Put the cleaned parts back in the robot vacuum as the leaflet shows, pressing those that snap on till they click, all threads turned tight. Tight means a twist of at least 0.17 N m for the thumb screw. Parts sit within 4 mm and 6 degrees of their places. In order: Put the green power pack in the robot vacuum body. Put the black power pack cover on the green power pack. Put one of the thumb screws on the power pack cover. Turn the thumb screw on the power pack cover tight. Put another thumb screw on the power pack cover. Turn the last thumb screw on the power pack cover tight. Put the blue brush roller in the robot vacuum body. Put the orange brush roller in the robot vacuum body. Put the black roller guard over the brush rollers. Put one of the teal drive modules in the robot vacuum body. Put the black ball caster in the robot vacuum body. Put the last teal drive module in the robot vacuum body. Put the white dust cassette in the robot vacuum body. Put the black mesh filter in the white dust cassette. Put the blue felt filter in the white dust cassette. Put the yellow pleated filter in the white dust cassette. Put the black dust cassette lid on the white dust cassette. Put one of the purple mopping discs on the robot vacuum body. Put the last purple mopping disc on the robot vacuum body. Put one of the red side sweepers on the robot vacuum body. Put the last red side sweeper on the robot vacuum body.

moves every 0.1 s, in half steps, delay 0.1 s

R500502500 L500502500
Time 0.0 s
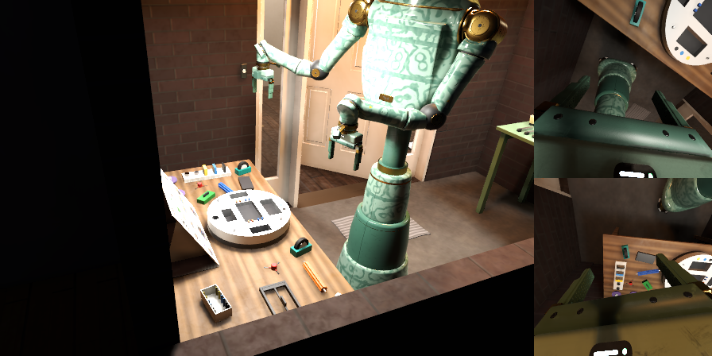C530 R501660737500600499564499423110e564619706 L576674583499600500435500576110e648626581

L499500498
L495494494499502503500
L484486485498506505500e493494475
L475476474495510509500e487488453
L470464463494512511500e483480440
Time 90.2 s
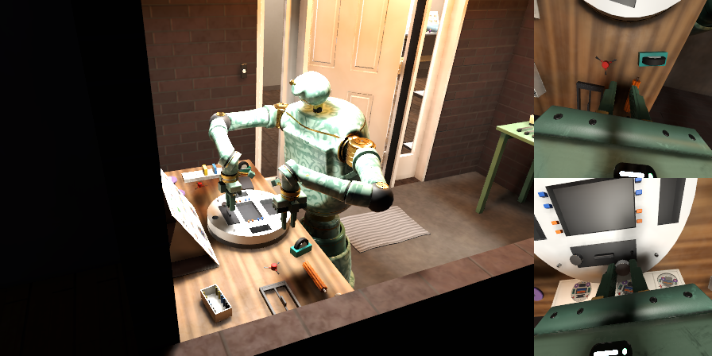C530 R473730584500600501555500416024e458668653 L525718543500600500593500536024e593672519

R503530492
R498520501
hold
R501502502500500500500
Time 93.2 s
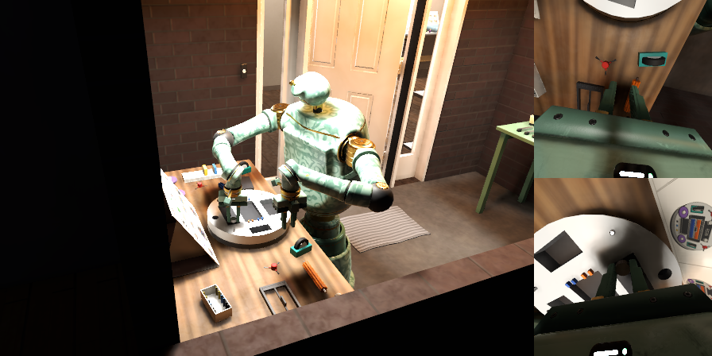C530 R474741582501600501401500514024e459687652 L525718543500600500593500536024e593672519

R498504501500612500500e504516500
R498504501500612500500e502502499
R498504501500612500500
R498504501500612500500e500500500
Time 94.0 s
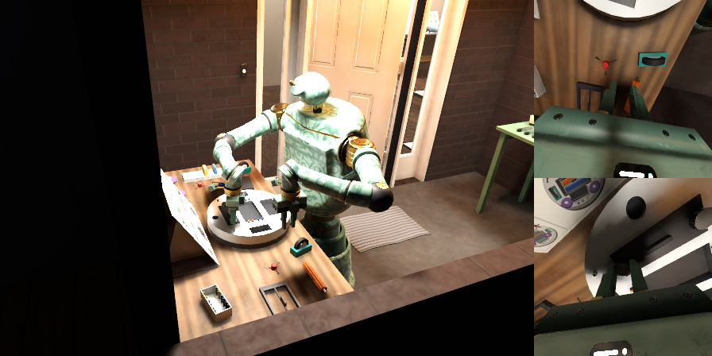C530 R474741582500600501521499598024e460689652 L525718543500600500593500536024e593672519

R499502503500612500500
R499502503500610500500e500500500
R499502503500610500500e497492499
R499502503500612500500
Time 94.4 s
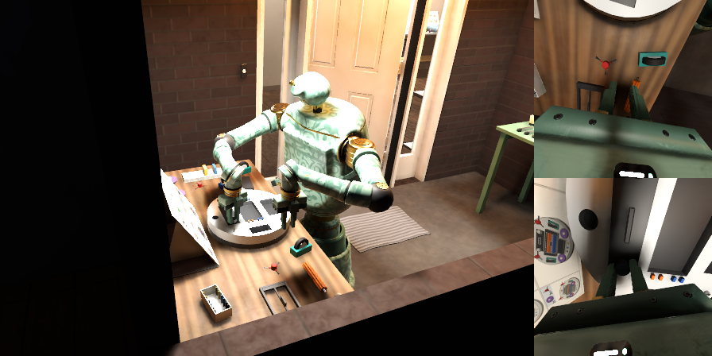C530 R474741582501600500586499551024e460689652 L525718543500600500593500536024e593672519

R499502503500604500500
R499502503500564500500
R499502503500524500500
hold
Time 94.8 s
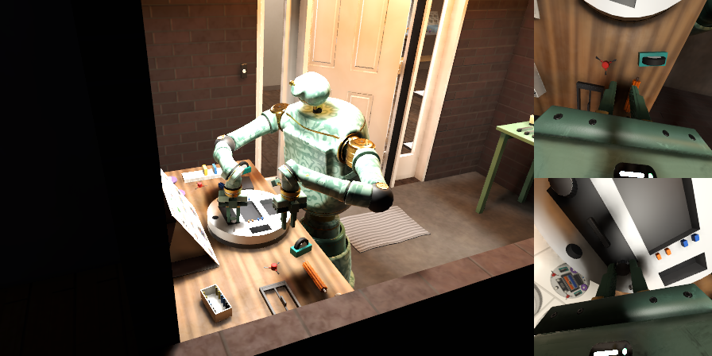C530 R474741582501600500600499503024e460691653 L525718543500600500593500536024e593672519

hold
R499502503500498500510
hold
hold
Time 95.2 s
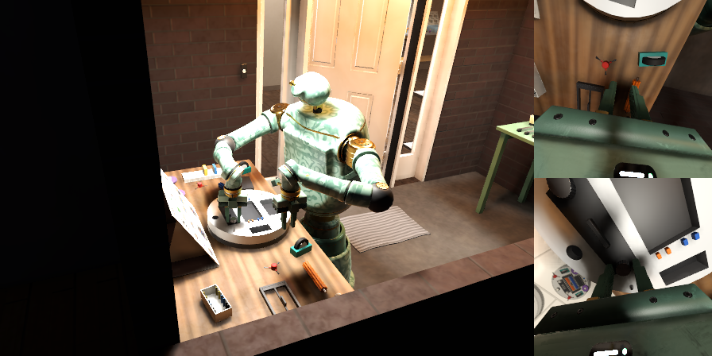C530 R474741582501600500600499503034e460692653 L525718543500600500593500536024e593672519

hold
hold
hold
R500502500500454500500
R500502500500408500500
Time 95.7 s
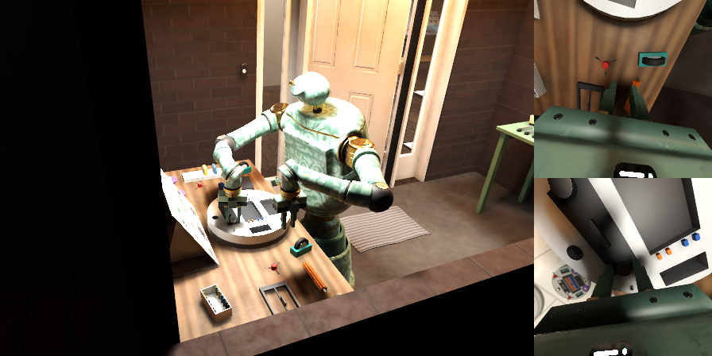C530 R474741582501600500599499516034e460691653 L525718543500600500593500536024e593672519

R501502502500390500500
R501502502500392500500
R500500500500390500500
R500500500500390500500
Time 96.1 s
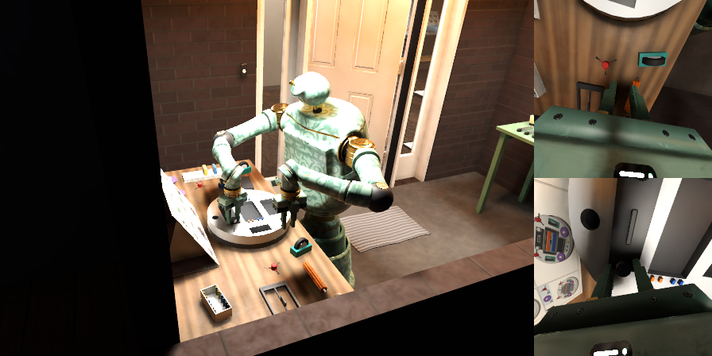C530 R474741582501600501556499583034e459685652 L525718543500600500593500536024e593672519

R503500501500390500500
R503500501500390500500
R500500500500390500500
R500502500500390500500
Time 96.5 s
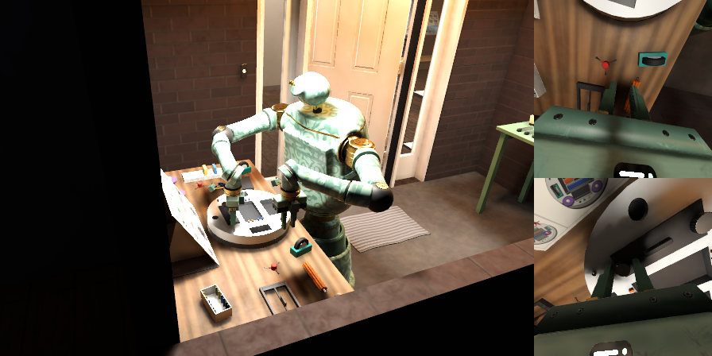C530 R474741582500600501477499597034e458679652 L525718543500600500593500536024e593672519

R500502500500390500500
R501500502499390498500
R501500502499390498500
R500502500500390500500
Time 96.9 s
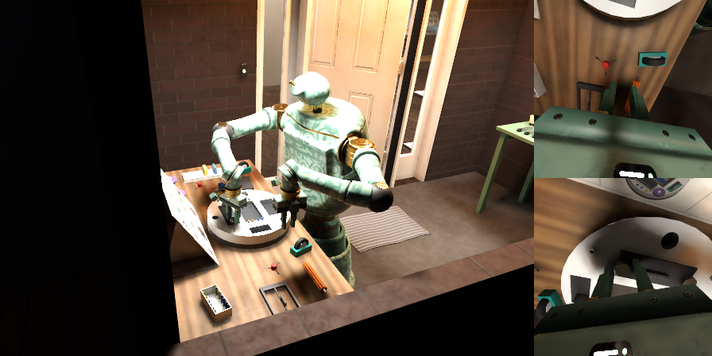C530 R474741582501600501413500549034e458675651 L525718543500600500593500536024e593672519

R500502500500390500500
R500500500500390500500
R503500501500390500500
R503500501499390498500
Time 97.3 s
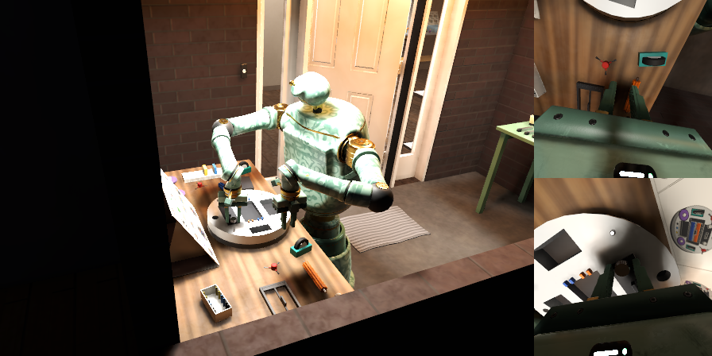C530 R474741582500600501405500470034e459670650 L525718543500600500593500536024e593672519

R500502500499390498500
R500502500500390500500
R500500500500390500500
R501502502500390500500
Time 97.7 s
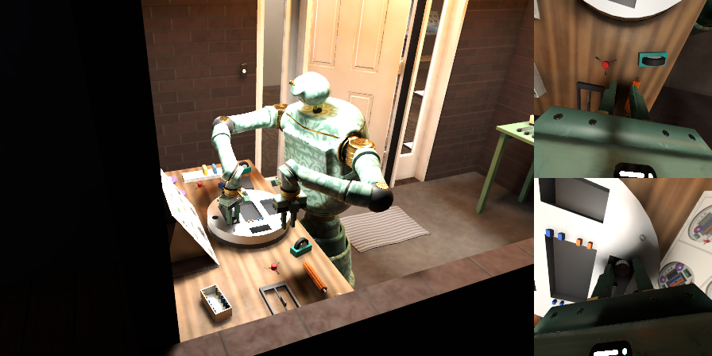C530 R474741582500600501458501409034e459667650 L525718543500600500593500536024e593672519

R500502500500390500500
R501502502500398500500
R501500502500436500500
R501500502500476500500
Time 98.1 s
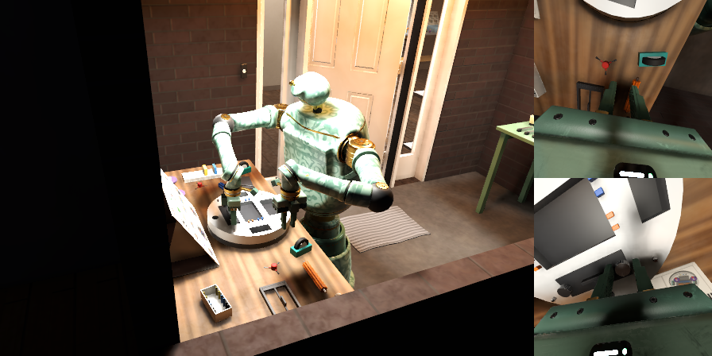C530 R474741582500600501524501403034e460665649 L525718543500600500593500536024e593672519

Re498506501
R500502500
hold
R500502500500502500492
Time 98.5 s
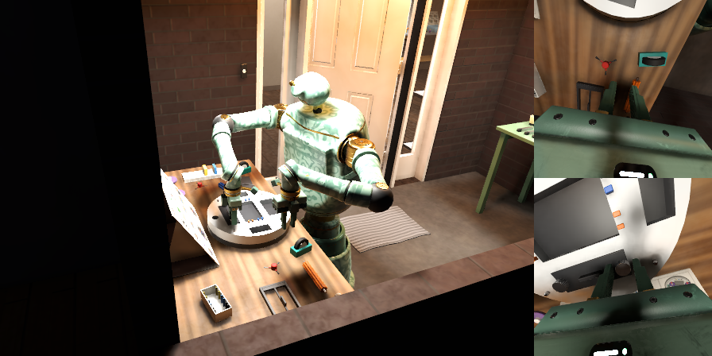C530 R474741582500600501526501404034e459666650 L525718543500600500593500536024e593672519

hold
R503502501500500500492
hold
hold
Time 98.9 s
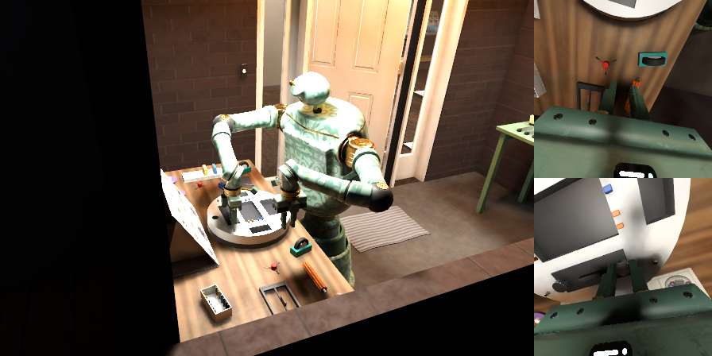C530 R474741582500600501526501403024e459666649 L525718543500600500593500536024e593672519

hold
R503500501500542500492
R501500502500586500500
R503500501500604500500
R502500499500604500500
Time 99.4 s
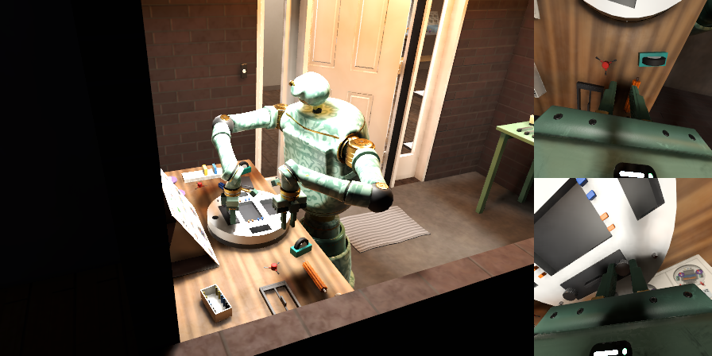C530 R474741582500600501486501401023e459667650 L525718543500600500593500536024e593672519

R502500499500604500500
R502500499500604500500
R502500499500604500500
R502500499500604500500
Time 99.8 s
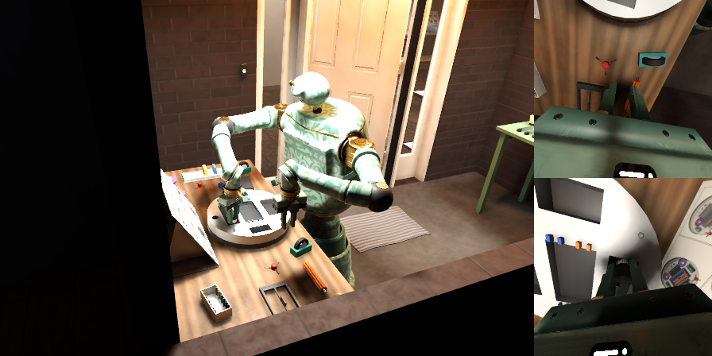C530 R474741582500600501421501439023e459670650 L525718543500600500593500536024e593672519

R499500498498604501500
R499500498498604501500
R499500498500604500500e499520503
R499500498500604500500
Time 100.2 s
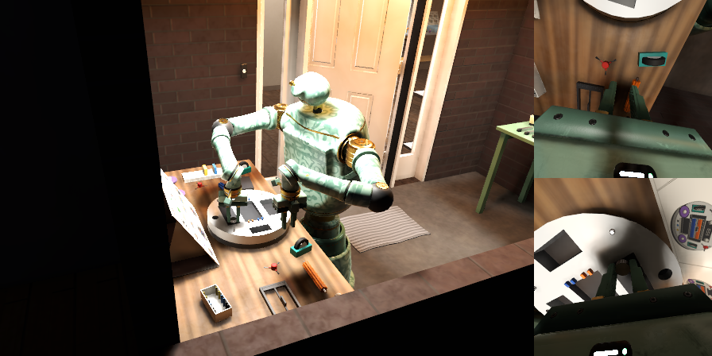C530 R474741582501600501401501512023e458673651 L525718543500600500593500536024e593672519

R499500498499604503500
R497500499499604503500
R497500499498604501500
R497500499501604502500
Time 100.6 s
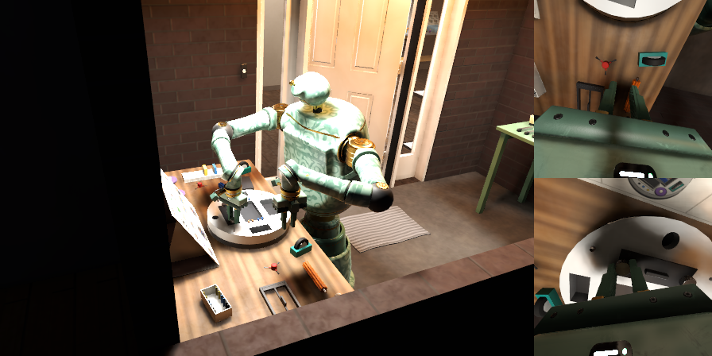C530 R474741582501600501437500578023e458677652 L525718543500600500593500536024e593672519

R497500499501604502500
R496500500501604502500
R496500500501604502500
R496500500501604502500
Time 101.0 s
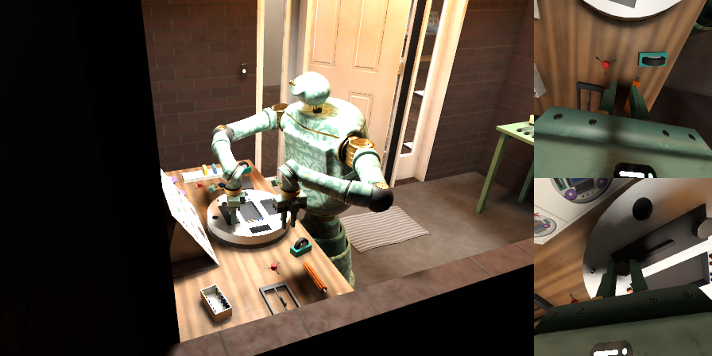C530 R474741582501600501509499600023e458681652 L525718543500600500593500536024e593672519

R496500502501604502500e504526503
R496500502501604502500
R496500502500604500500
R496500502498606501500
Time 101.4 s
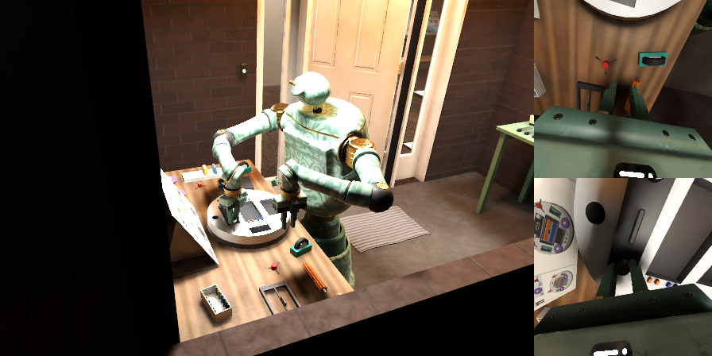C530 R474741581501600501576499565023e459686652 L525718543500600500593500536024e593672519

R497500504501604502500
R497500504501598502500
R499500503500562500500
hold
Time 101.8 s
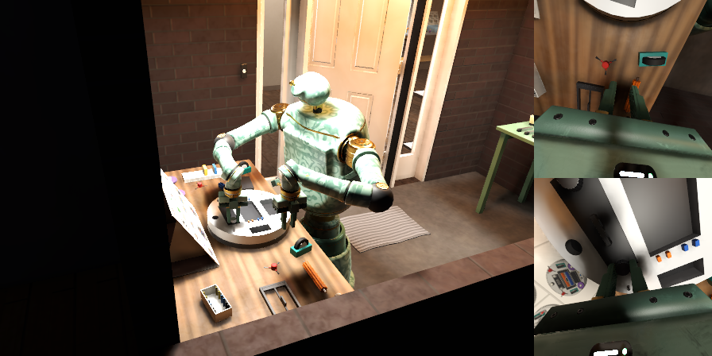C530 R474741581501600501600499498023e460690652 L525719543500600500593500536024e593672519

hold
hold
R499500503500500500510
hold
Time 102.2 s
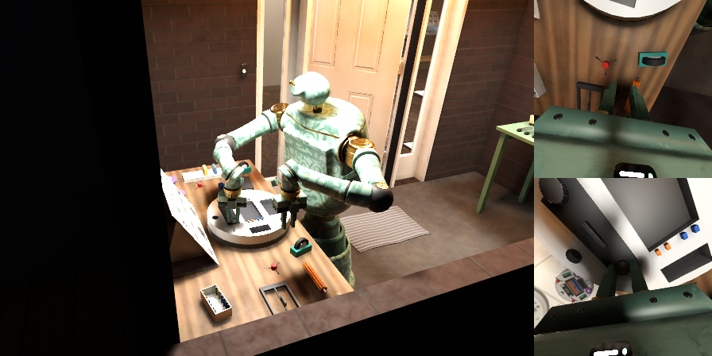C530 R474741581501600501600499494033e460690652 L525719543500600500593500536024e593672519

R499500503
hold
hold
hold
R501502502500456500500
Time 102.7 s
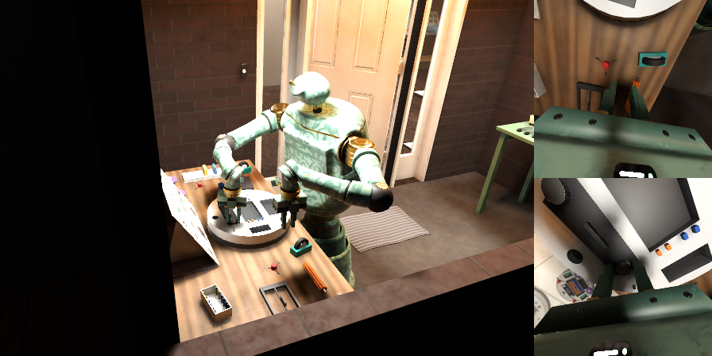C530 R474741582501600501600499494033e460690652 L525718543500600500593500536024e593672519

R501502502500412500500
R500500500500396500500
R500500500500396500500
R500502500500396500500
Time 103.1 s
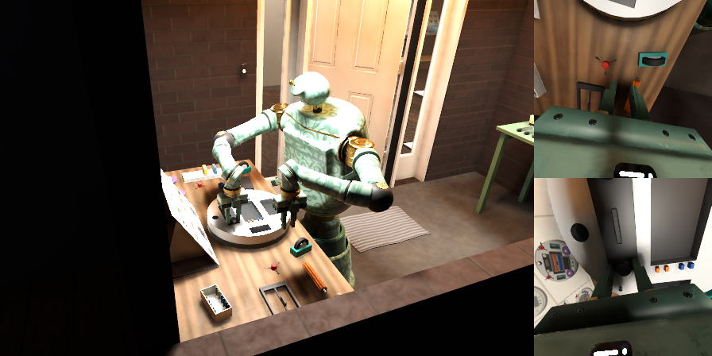C530 R474741582500600501580499560033e459685652 L525718543500600500593500536024e593672519

R503502501500394500500
R503500501500394500500
R501500502499394498500
R500500500499396498500
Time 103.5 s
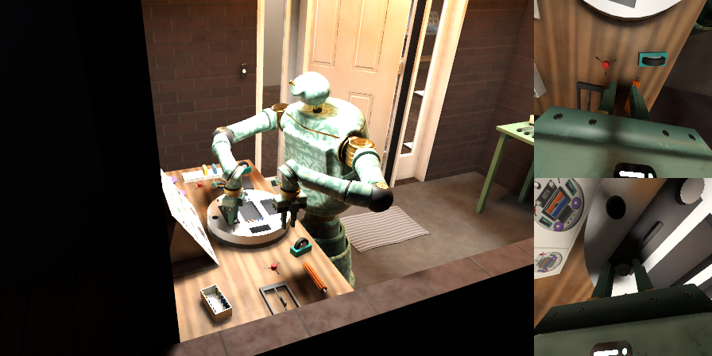C530 R474741582500600501513499599033e458680652 L525718543500600500593500536024e593672519

R500502500500396500500
R500502500500396500500
R500500500500396500500e500488500
R501500502500396500500
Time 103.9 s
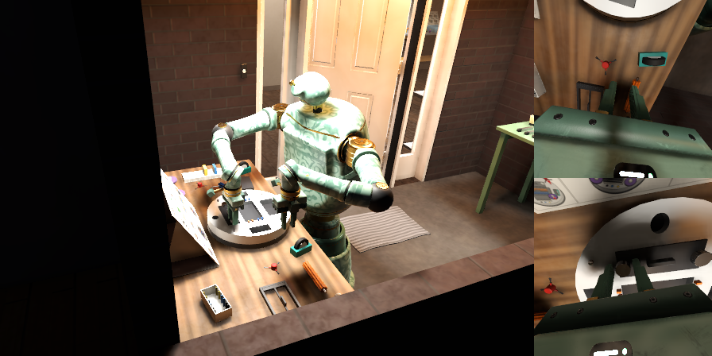C530 R474741582500600501439499580033e458676651 L525718543500600500593500536024e593672519

R503502501499396498500
R500502500499396498500
R500500500500396500500
R501502502500394500500
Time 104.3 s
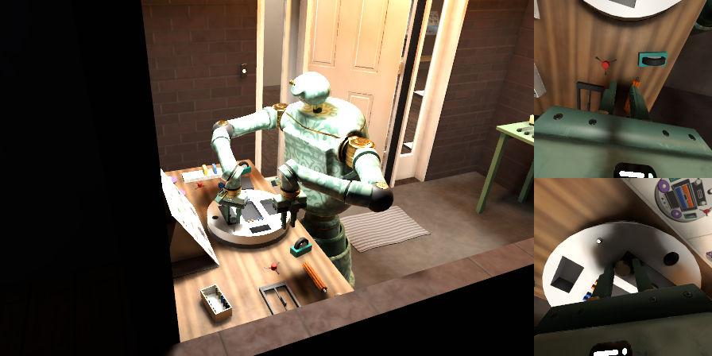C530 R474741582500600501401500514033e459673651 L525719543500600500593500536024e593672519

R503502501500394500500
R502502499499394498500
R500500500500396500500
R501500502500396500500
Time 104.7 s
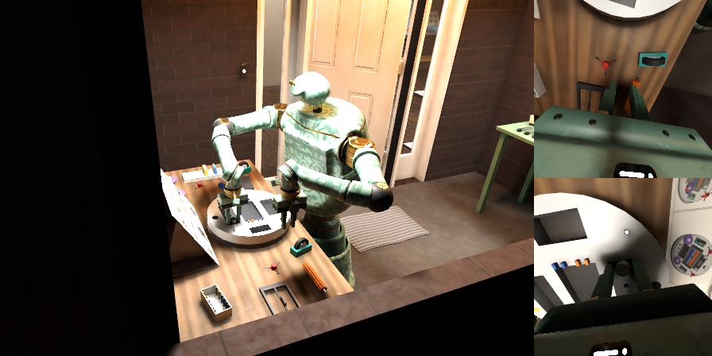C530 R474741582500600501420501440033e459669650 L525718543500600500593500536024e593672519

R501500502500396500500
R500502500499396498500
R500502500499394498500
R501500502500394500500
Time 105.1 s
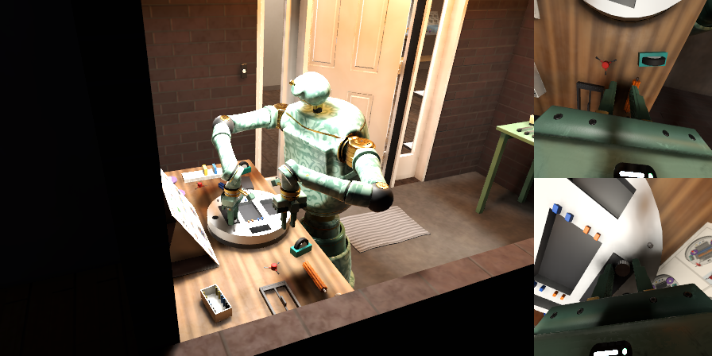C530 R474741582501600501486501401033e459667650 L525718543500600500593500536024e593672519

R501500502500402500500
R501502502500438500500
R500502500500478500500
hold
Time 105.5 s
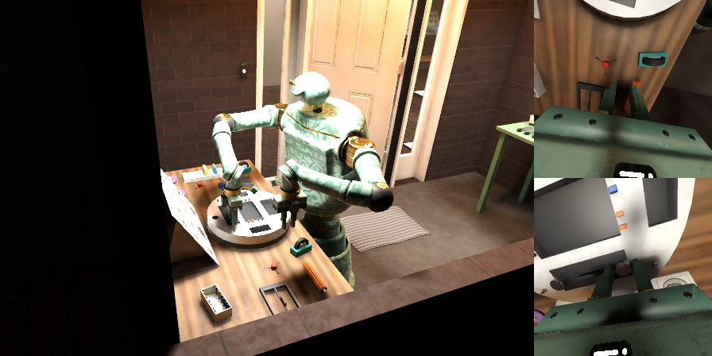C530 R474741582500600501533501405033e460665649 L525718543500600500593500536024e593672519

hold
R501502502500500500492
hold
hold
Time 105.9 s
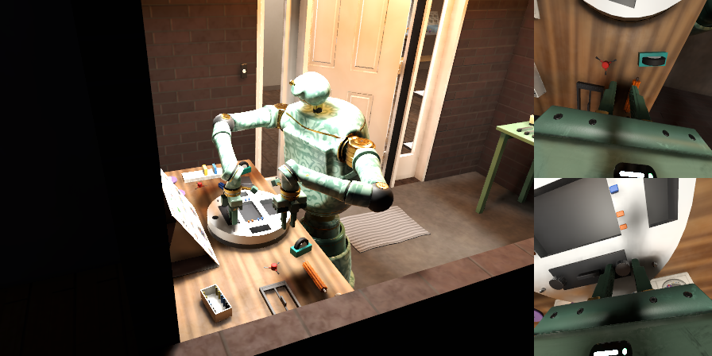C530 R474741582501600501533501405025e460665649 L525718543500600500593500536024e593672519

R500502500500502500492
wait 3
R500500500500500500492
hold
hold
R500500500500544500500
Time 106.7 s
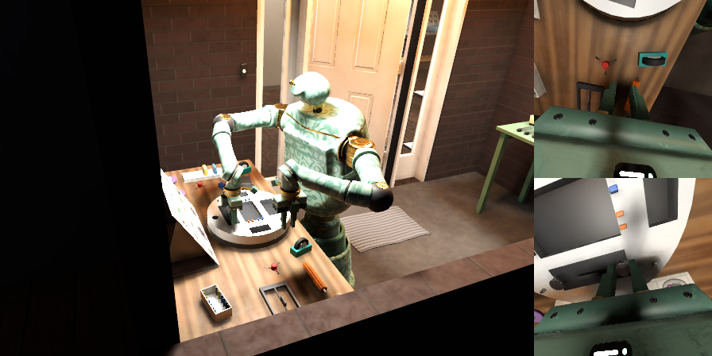C530 R474741582501600501532501405024e460665649 L525718543500600500593500536024e593672519

R500500500500588500500
R500500500500604500500e495516504
R500500500500606500500
R500500500500608500500
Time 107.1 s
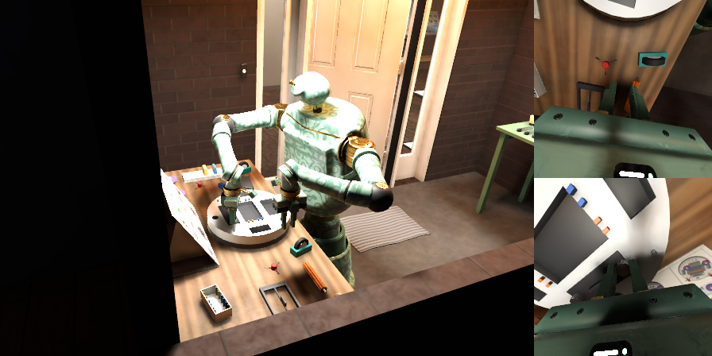C530 R474741582501600501472501404024e459668650 L525718543500600500593500536024e593672519

R500500500500608500500
R500500500500606500500
R500500500500606500500
R500500500500606500500
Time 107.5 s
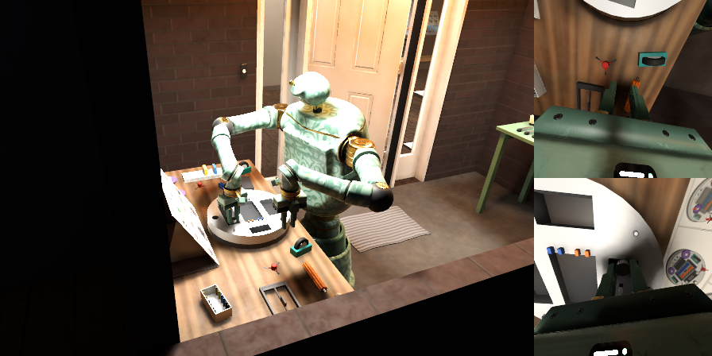C530 R474741582501600500412501453024e459671651 L525718543500600500593500536024e593672519

R500500500500606500500
R500500500500606500500
R500500500500606500500
R500500500500606500500
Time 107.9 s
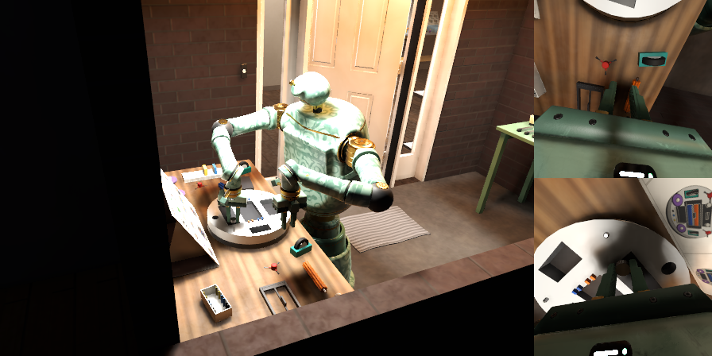C530 R474741582500600500405500530024e458674651 L525718543500600500593500536024e593672519

R500500500500608500500
R498500501500608500500e500522500
R498500501500606500500
R498500501500606500500
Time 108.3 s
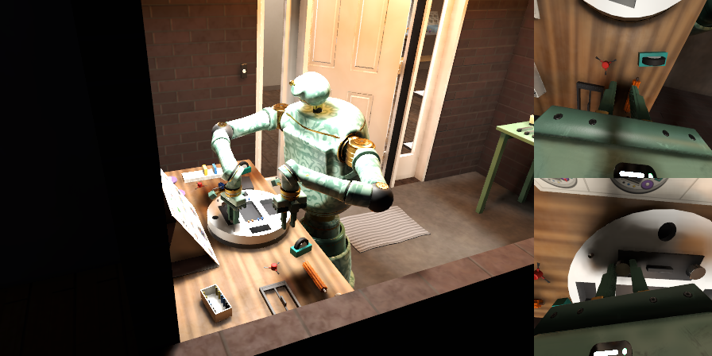C530 R474741582500600500455500589024e458678652 L525718543500600500593500536024e593672519

R498500501500606500500
R498500501500608500500
R498500501500606500500
R498500501500606500500
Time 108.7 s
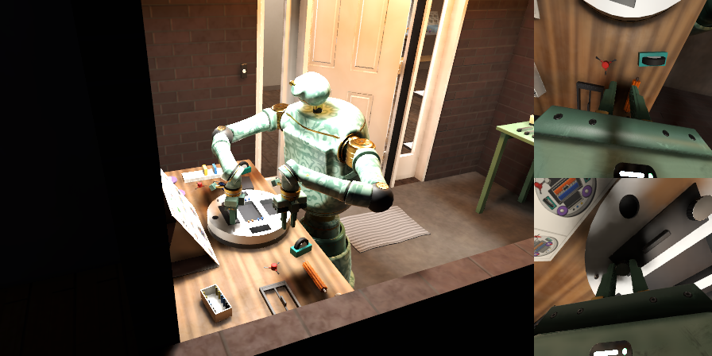C530 R474741582500600501532499595024e458682652 L525718543500600500593500536024e593672519

R498500501500606500500
R498500501500608500500
R498500501500606500500
R498500501500606500500e507528501
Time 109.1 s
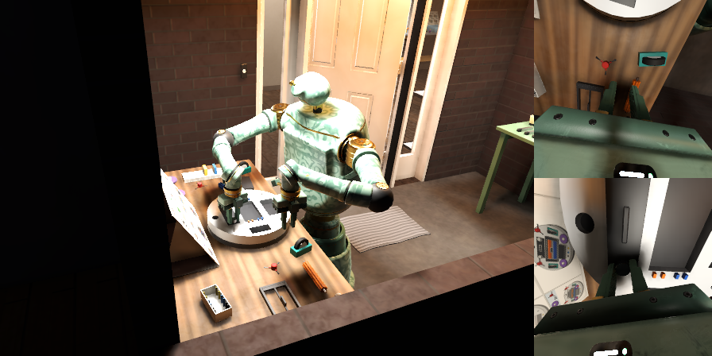C530 R474741582500600501590499544024e459687652 L525718543500600500593500536024e593672519

R498500501500600500500
R499500503500564500500
hold
hold
